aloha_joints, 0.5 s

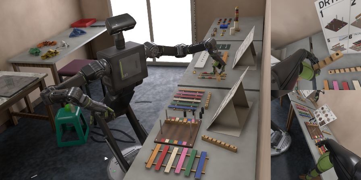R joints -29 79 44 110 116 -85 -52, 329 -384 240, -1 1 -100, 35 93 1, 96, tips 15 -12 123, 24 105 124, 6 106 125, -10 41 66, -21 39 60. L joints -12 68 32 102 58 -100 49, 347 554 176, -17 -26 -95, -58 -75 32, 13, tips 15 -32 124, 24 -60 125, 7 -61 125, -10 -43 56, -22 -42 51. Torso joints 419. Base. Camera 1526 -943 1051, -74 50 -45, 60 79 -13
[-0.203, 1.191, 0.559, 1.782, 1.005, -1.738, 0.856, 0.14, 0.015, -0.032, 0.124, 0.024, -0.060, 0.125, 0.007, -0.061, 0.125, -0.010, -0.043, 0.056, -0.022, -0.042, 0.051, -0.502, 1.379, 0.770, 1.927, 2.033, -1.488, -0.914, 1.00, 0.015, -0.012, 0.123, 0.024, 0.105, 0.124, 0.006, 0.106, 0.125, -0.010, 0.041, 0.066, -0.021, 0.039, 0.060, 0.419, 0.000, 0.000, 0.000]

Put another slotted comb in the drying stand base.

[-0.262, 1.132, 0.616, 1.949, 1.067, -1.727, 0.597, 0.00, 0.017, -0.053, 0.116, 0.022, -0.048, 0.121, 0.005, -0.052, 0.121, -0.010, -0.043, 0.055, -0.021, -0.041, 0.052, -0.502, 1.379, 0.770, 1.927, 2.033, -1.488, -0.914, 1.00, 0.015, -0.012, 0.123, 0.023, 0.106, 0.124, 0.006, 0.106, 0.125, -0.010, 0.041, 0.066, -0.021, 0.039, 0.060, 0.419, 0.000, 0.000, 0.000]
